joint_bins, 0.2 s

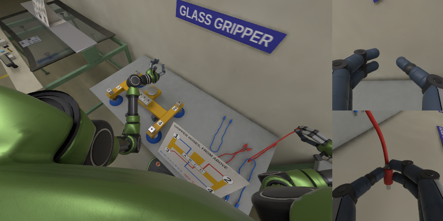R joints 61 32 82 39 -106 -106, 503 -592 1052, 66 69 -29, -6 44 89, 7, tips 0 -13 143, 12 10 146, -12 13 146. L joints 17 8 111 60 -71 17, 691 260 1125, 100 -8 5, -5 -90 -44, 27, tips 0 22 145, 12 -21 146, -12 -21 146. Torso joints 632. Base. Camera 96 19 1620, 47 16 -87, 31 -95 0

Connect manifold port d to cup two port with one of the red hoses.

133 127 140 159 127 144 0 128 128 128 128 128 128 128 128 128 128 128 128 128 128 128 55 128 128 128 128 128 128 128 128 128 128 128 128 128
